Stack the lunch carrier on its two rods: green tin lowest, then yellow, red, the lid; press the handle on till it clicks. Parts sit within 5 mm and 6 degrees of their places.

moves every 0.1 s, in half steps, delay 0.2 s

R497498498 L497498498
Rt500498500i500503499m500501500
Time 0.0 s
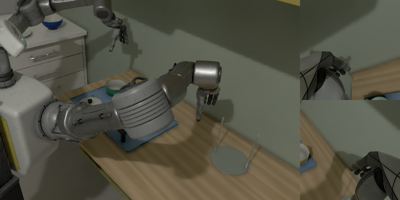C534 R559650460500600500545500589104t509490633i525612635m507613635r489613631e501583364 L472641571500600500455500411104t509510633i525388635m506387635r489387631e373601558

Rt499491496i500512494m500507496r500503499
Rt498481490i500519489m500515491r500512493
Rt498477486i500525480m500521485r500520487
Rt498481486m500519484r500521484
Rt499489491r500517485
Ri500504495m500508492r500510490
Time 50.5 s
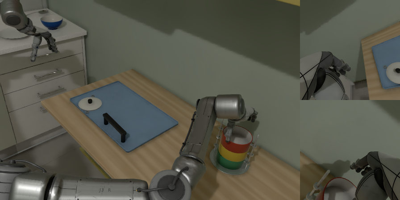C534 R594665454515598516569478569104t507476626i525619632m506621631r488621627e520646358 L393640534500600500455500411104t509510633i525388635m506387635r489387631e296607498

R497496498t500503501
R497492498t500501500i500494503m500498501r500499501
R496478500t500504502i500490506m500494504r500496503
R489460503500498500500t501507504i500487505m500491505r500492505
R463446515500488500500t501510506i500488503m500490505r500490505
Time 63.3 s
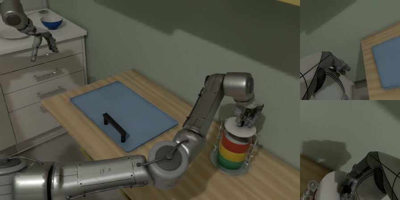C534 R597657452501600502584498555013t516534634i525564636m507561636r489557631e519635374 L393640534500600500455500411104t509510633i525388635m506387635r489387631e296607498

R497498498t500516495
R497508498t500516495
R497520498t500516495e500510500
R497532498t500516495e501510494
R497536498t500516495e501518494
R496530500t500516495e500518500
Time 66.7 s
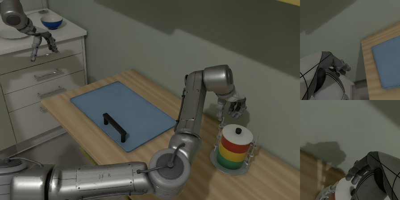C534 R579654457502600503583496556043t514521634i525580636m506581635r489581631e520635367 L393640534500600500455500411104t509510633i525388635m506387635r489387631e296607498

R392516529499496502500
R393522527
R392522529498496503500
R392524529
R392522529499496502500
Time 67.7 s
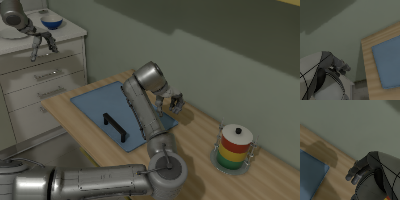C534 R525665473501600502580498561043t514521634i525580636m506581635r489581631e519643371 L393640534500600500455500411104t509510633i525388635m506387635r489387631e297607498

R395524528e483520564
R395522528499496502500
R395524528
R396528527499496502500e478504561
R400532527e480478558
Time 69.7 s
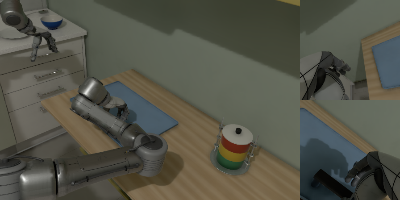C534 R474692487500600500576500565031t515527634i525573636m506575635r489575631e509653400 L393640534500600500455500411104t509510633i525388635m506387635r489387631e297608498

Rt500499500i500494500m500495500r500495500
Ri500494500m500495500r500495500
Ri500494500m500495500r500495500
Ri500500499m500495500r500495500
Rm500495500r500495500
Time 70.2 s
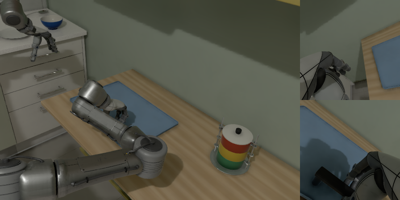C534 R474694487500600500576500565022t515528634i525565636m506567636r489567631e509655400 L393640534500600500455500411104t509510633i525388635m506387635r489387631e297607498

Rm500495500r500495500
Rt501505499i499497500m500499499r500495500
Rt501513498i499493499m500499499r500499499
Rt502519495i499491497m500497497r500497499
Rt502519495i499491497m500495498
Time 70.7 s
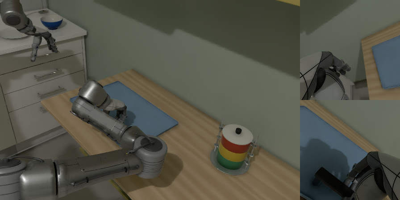C534 R474694487500600500576500565020t515527634i525564635m506562636r489560632e509655400 L393640534500600500455500411104t509510633i525388635m506387635r489387631e297608498

Rt502519495i499490496m500494497r500497499
Rt501518496r500496498
Rt501518496
R501500498t501519495i498490497m500494498
Rt502519494r500497499
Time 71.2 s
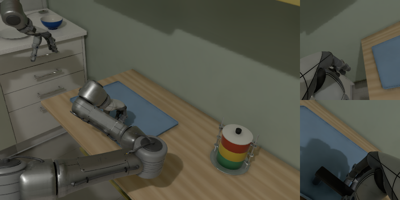C534 R474694487500600500576500565017t515529634i525563635m506562635r489561631e509655400 L393640534500600500455500411104t509510633i525388635m506387635r489387631e297608498

Rt502519494m500495498
Rt501519495
Rt501519495
R499490497t501519495
R502472497t501519495
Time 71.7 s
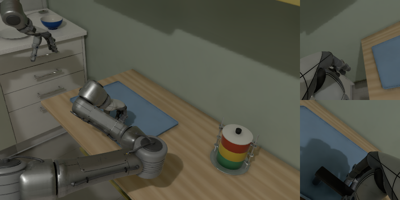C534 R474694487500600500576500565017t515529634i525563635m507562635r489561632e509655400 L393640534500600500455500411104t509510633i525388635m506387635r489387631e297608498

R517448494t501519495
R540428487500498500500t501519495
R566422479500496500500t501519495
R587428475500494500500t501519495e528452440
R599440470t501519495e528454428
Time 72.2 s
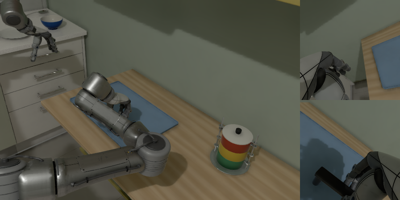C534 R480683486500600500575500566017t515529634i525563635m507562635r489561632e511650397 L393641534500600500455500411104t509510633i525388635m506387635r489387631e297607498

R604448469500496500500t501519495
R604454469500494500500t501519495
R606456470500494500500t501519495
R606456470500496500500t501519495
R606454470502496501500t501519495
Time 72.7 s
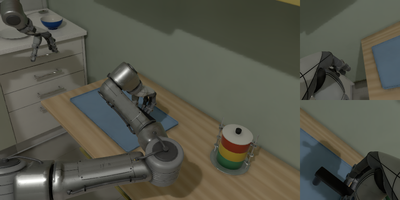C534 R506669479500600499572501569017t515529634i525563635m507562635r489561632e517639380 L393640534500600500455500411104t509510633i525388635m506387635r489387631e296607498

R604454469501494498500t501519495
R605456467501494498500t501519495e503472464
R604456469500496500500t501519495
R604454469500496500500t501519495
R603454471501494498500t501519495
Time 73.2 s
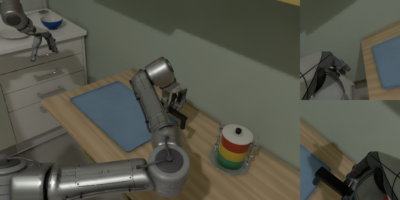C534 R534658471499600499569501573017t515529634i525563635m507562635r489561632e519632367 L393640534500600500455500411104t509510633i525388635m506387635r489387631e296607498

R604456469501494498500t501519495
R604458469t501519495
R604460469501496498500t501519495
R604466469501494498500t501519495
R607474468498494499500t501519495
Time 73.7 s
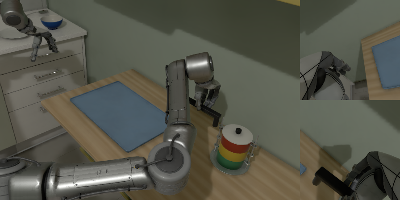C534 R562647463499600500565501576017t515529634i525563635m507562635r489561632e519628364 L393640534500600500455500411104t509510633i525388635m506387635r489387631e297607498

R606480470498496499500t501519495e487480562
R602488472499496497500t501519495
R586492477499496497500t501519494
R561496483t501519495
R532496489499498497500t501519495
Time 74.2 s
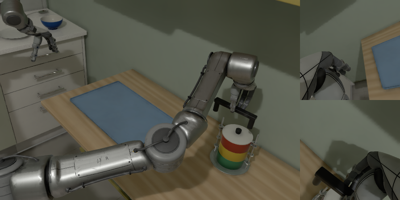C534 R590643455498600499561502579017t515529634i525563635m507562635r489561632e517623376 L393640534500600500455500411104t509510633i525388635m506387635r489387631e297607498

Rt501519495
R497496498t501519495
Rt501519495
Rt501519495
Rt501519495
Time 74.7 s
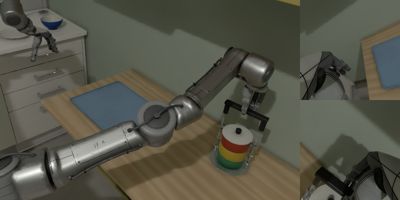C534 R597643454498600499560502580017t515529634i525563635m507562635r489561632e511617392 L393640534500600500455500411104t509510633i525388635m506387635r489387631e296607498

Rt501519495
R492500498t501519495
R494512499500502500500t501519495
R494524499t501519495m499495499e505528508
R495528497499502502500t501519495e503534507
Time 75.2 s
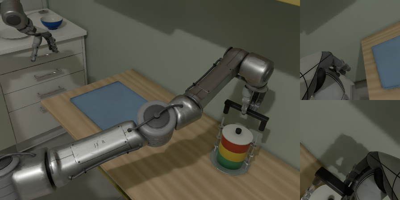C534 R597643454498600499560502580017t515529634i525563635m507562635r489561632e511617392 L393640534500600500455500411104t509510633i525388635m506387635r489387631e296607498

R494526499t501519495
R493520496t501519495
R491518495t501519495
R493516496t501519495
Rt501519495
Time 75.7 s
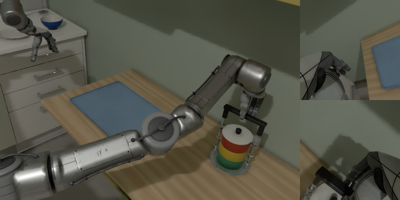C534 R597649454498600499561502579017t515529634i525563635m506562636r489561631e513623390 L393640534500600500455500411104t509510633i525388635m506387635r489387631e296607498

Rt501519495
Rt501519495m500496498
R497512498t501519495
R497500498t501519494
R497488498t500519495
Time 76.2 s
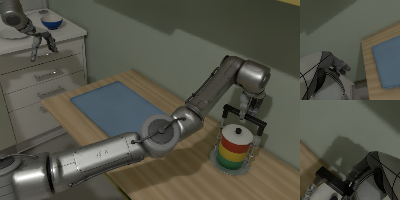C534 R597649454498600499561502579017t515529634i525563635m506562635r489561631e514625388 L393640534500600500455500411104t509510633i525388635m506387635r489387631e297607498

R496478500t500519495
R492466498t500519495e468444551
R490472497t500519495e470452538
Rt500519495
R493496496t500519495
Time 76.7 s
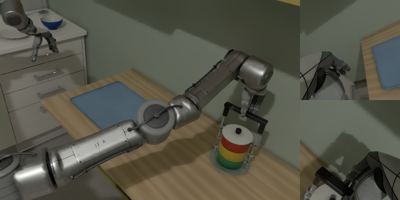C534 R597645454497600498561503579017t515529634i525563635m506562636r489561632e510618395 L393640534500600500455500411104t509510633i525388635m506387635r489387631e297607498

Rt500519495
Rt500519495
R492506498t500519495e511522486
R490512497t500519495e523536469
R491516495t500519495
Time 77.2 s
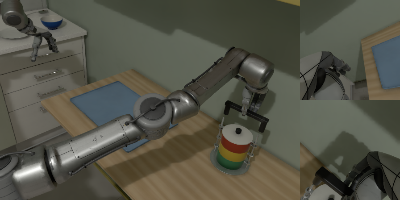C534 R597644454498600498561503579017t515529634i525563635m506562636r489561632e508614397 L393640534500600500455500411104t509510633i525388635m506387635r489387631e296607498

R492514493t500519495
R491508495t500519495
Rt500519495
Rt500519495
Rt500519495
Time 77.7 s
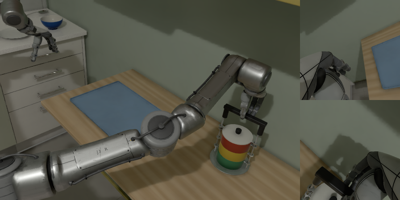C534 R597648454498600498561503579017t515529634i525563635m506562636r489561632e513622388 L393640534500600500455500411104t509510633i525388635m506387635r489387631e296607498

Rt500519495
Rt500519495
R494498499500498500500t499519495
Rt499519495i498489496
R491502499t499519495
R492506498t499519494
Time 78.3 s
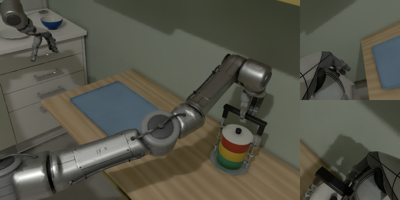C534 R597648454497600498561503580017t515529634i525563635m506562636r489561632e513622388 L393640534500600500455500411104t509510633i525388635m506387635r489387631e296607498

R493508496t499519494
R495508497t499519494
R495506497t499518495
R494502499t499518495
Rt499518495
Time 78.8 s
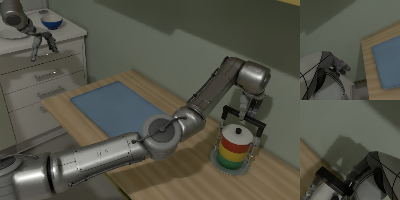C534 R597650454497600498561503580017t515529634i524563635m506562636r489561632e514623387 L393640534500600500455500411104t509510633i525388635m506387635r489387631e296607498

Rt499518495
Rt499518495
Rt499518495
Rt499518495
R490496497t499518495
R489496496t498518495
Rt498518495
Rt498518495
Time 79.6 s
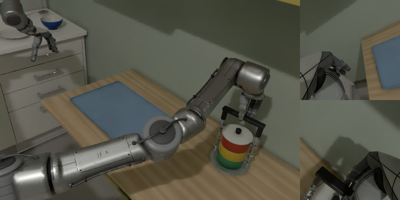C534 R596650454498600498560503580017t515529634i524563635m506562636r489561632e515624386 L393640534500600500455500411104t509510633i525388635m506387635r489387631e296607498

Rt498518495
R494498499t498518495
R494506499t498518495
R495516497t498518495
R497526498t498518495
R497532498t498518495
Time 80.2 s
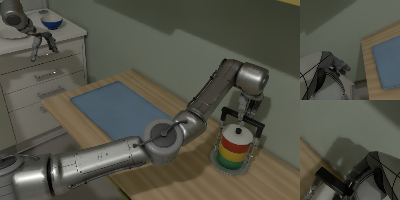C534 R596651454498600498560503580017t515529634i524563635m506562636r489561631e515625384 L393640534500600500455500411104t509510633i525388635m506387635r489387631e296607498

R496528500t498518495
R497518498t498518495
R495506497t498518495
Rt498518495
Rt497518495
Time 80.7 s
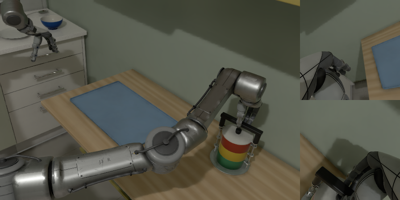C534 R596658454498600498560503580017t515529634i524563635m506562636r489561631e517630381 L393640534500600500455500411104t509510633i525388635m506387635r489387631e296607498

R496500500t497518495i499489496
Rt497518495
Rt497518495
Rt497516496i499491497m500496499
Rt499507498i499496498m500498499r500499499
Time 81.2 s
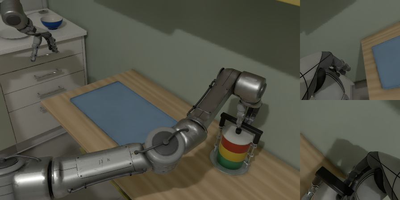C534 R596658454498600498561503580017t515529634i525563635m506562636r489561631e517630381 L393640534500600500455500411104t509510633i525388635m506387635r489387631e296607498

R494498499t500500499i499500500m500501500r500501500
R493492496501502498500t500499500i500501500
R494482494502506497500m500501500r500501500
R492474493502510497500i500501500m500501500r500501500
R492470493502510497500t500499500i500502500m500502500r500502500
R494476494502506497500t499495500i500506500m500506500r500506500
Rt499497500i500508500m500509500r500509500
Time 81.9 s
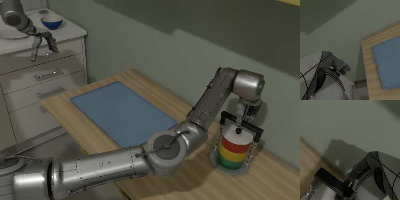C534 R596655453499600499564501577022t515527634i524565636m506564636r489563632e517630378 L393640534500600500455500411104t509510633i525388635m506387635r489387631e296607498

Rt500499500r500509500
Rt500502500
Rt501503500
Rt501503500m501500499
Rt500503500
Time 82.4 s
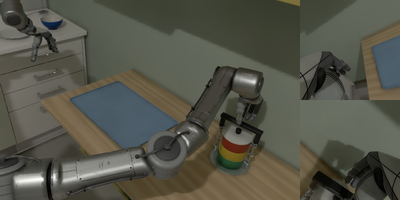C534 R596653453500600500566500576032t514525634i524573636m506574636r489574632e518629376 L393640534500600500455500411104t509510633i525388635m506387635r489387631e296607498

R497496498
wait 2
Rt500501500i500499500r500499500
Rt501504500i500495500m500496500r500495500
Rt501505500r500494500
Rt501505500i500494500m500496500r500494500
Rt501504500i500494500m500496500r500494500
Rt501504500i500494500m500496500r500494500
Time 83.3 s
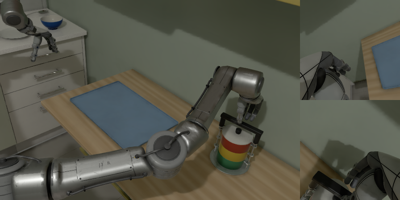C534 R596653453500600500566500576022t515531634i524569636m507570635r489570632e518629377 L393640534500600500455500411104t509510633i525388635m506387635r489387631e296607498

Rt501504500i500494500m500496500r500494500
Rt501504500i500494500m500496500r500494500
Rt501504500i500494499m500496500r500494500
Rt501504500i500495499m500495500r500495500
Rt501504500i500497500m500495500
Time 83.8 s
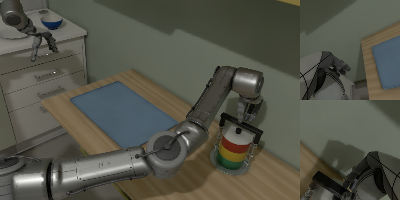C534 R596653453500600500566500576008t516538634i525560636m507564635r489560632e518629377 L393640534500600500455500411104t509510633i525388635m506387635r489387631e296607498

Rt501504500m500495500
Rt501504500m500495500
Rt500505498i500496498m500499499
Rt502517494i498490496m499496498
R497502498t503527488i496485493m499493496
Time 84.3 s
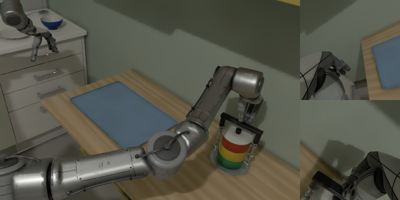C534 R596653453500600500566500576000t517543635i525556636m507557635r489555632e518629377 L393640534500600500455500411104t509510633i525388635m506387635r489387631e296607498

R497510498t502517493i497490496m500496498
R497514498t501506498i500493498m500500501
R497516498t500500499i503497499m500502501
R496522500t500499499
R495530501
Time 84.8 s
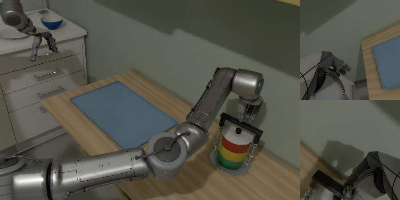C534 R596654453501600500566499575000t518547633i524556636m506554634r489555632e518630376 L393640534500600500455500411104t509510633i525388635m506387635r489387631e296607498

R495536501
R496540500t501504499i500497499
R496542500t503517494i498490496m500496498
R495542501495500504500t506529486i496483492m500492496
Rt507532483i495480490m499492495
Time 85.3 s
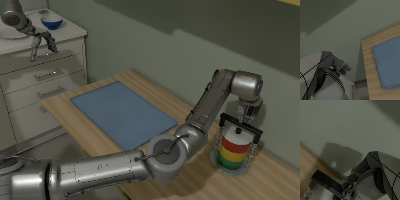C534 R596655453502600502566497575000t518544633i525555635m506555634r489555632e518631375 L392640533500600500455500411104t509510633i525388635m506387635r489387631e297607498

Rt506530484m499493496
Rt503530485
R495530501t502521489i496486493m500501499r500504500
R494514503t498498498i499504499m501513502r500512500
R494486503t495475503i500524502m501525504r500524501
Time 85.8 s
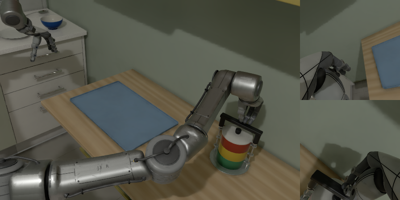C534 R596655452502600503566497575000t519550632i526555635m506551632r489555632e518631375 L392640533500600500455500411104t509510633i525388635m506387635r489387631e297607498

R493452500t495471503i500526501m501527503r500518500
R479426492t496475502i500523500m500518501e492462505
R456422481i499508499m500509500r500507499e501468470
R439440473
R431460471
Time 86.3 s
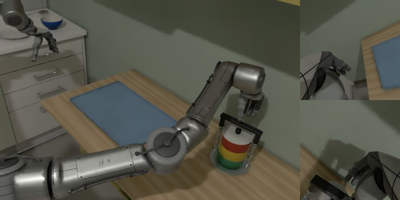C534 R595648453500600500566500575042t514523635i525581636m507580635r489578632e517627377 L393641534500600500455500411104t509510633i525388635m506387635r489387631e296607498

R439476478
R452484483
R470490492
hold
R495498497
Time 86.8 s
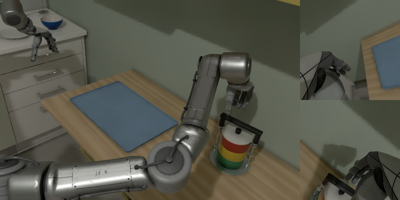C534 R581638447501600500566499575049t513518634i525584636m507583635r489583631e519624361 L393640534500600500455500411104t509510633i525388635m506387635r489387631e297607498

hold
hold
hold
hold
hold
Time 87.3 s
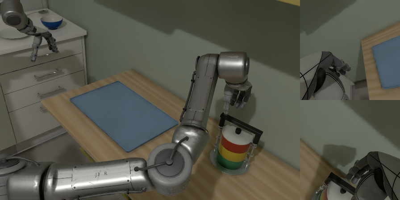C534 R579637446500600500566500575049t513518634i525584636m507583635r489583631e519624360 L393640534500600500455500411104t509510633i525388635m506387635r489387631e297607498

hold
hold
hold
hold
hold
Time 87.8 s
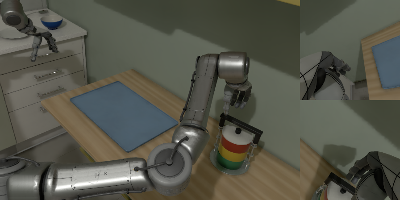C534 R579637446500600500566500575049t513518634i525584636m507583635r489583631e519624360 L393640534500600500455500411104t509510633i525388635m506387635r489387631e297607498

hold
hold
hold
hold
hold
